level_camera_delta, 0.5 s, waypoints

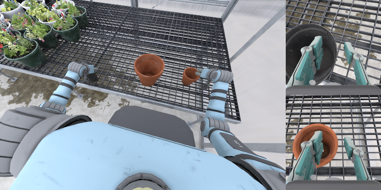R 407 526 435, 17 69 70, 97 2 -25, 45. L -378 565 503, -13 73 67, 99 13 6, 45. Camera 681, 0 90 44, 100 0 0

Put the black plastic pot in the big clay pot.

R500500500 L500501500500500500462
